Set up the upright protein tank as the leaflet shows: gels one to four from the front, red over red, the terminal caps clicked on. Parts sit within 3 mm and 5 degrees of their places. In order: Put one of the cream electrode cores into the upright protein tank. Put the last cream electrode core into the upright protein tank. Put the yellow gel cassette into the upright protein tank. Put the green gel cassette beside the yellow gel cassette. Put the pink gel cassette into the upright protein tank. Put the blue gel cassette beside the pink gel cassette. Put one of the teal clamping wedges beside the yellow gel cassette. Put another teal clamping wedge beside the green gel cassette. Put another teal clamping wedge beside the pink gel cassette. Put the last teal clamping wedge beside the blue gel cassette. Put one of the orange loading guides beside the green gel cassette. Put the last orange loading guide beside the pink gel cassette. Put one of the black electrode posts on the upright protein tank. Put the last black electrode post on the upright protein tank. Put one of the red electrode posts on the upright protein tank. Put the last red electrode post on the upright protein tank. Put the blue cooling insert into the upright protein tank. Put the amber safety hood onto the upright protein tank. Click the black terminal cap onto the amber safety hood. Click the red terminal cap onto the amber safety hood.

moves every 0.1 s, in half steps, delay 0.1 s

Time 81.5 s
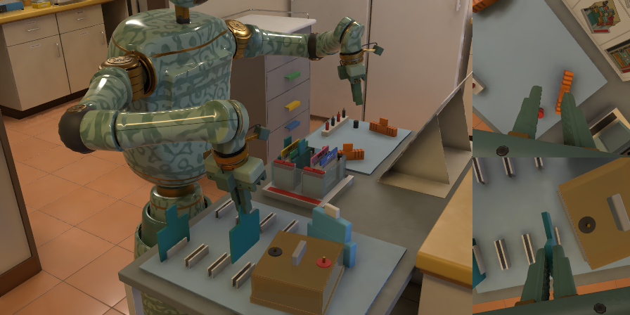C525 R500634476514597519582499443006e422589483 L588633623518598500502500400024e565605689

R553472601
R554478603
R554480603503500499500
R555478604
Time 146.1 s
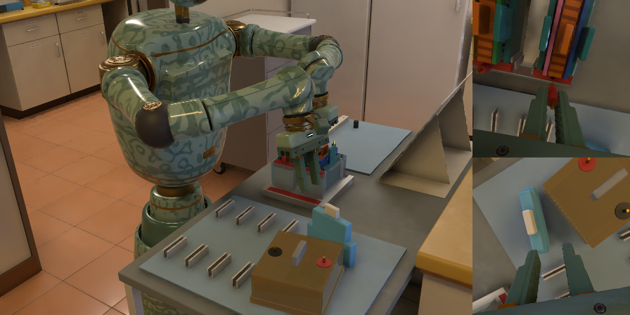C525 R536634494515597480422499437027e457592490 L544643551500600500581500442011e561595621

hold
hold
hold
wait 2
L501500503
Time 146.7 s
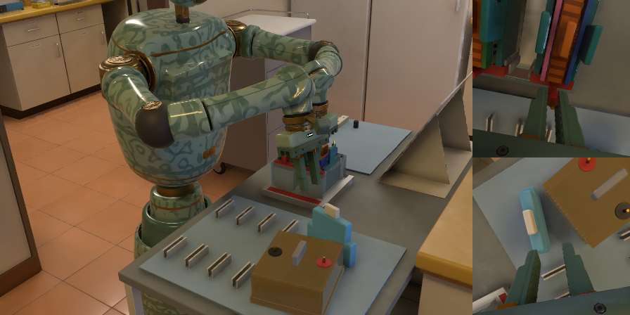C525 R536634494515597480422499437027e457592490 L544646551500600500581500442011e561597621

hold
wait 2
L497502501
L497506501498498499500
L500506500
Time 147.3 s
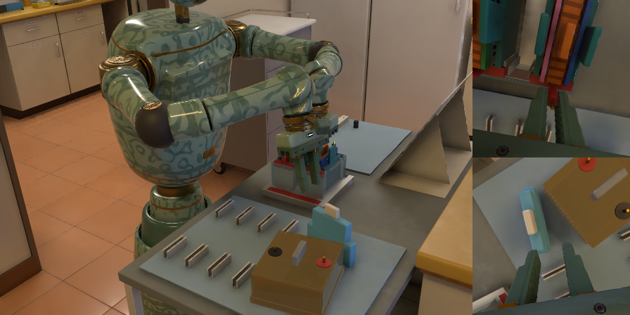C525 R536634494515597480422499437027e457592490 L544646552500600500581500442011e561597622

L500506500
L499508502
L499508502
hold
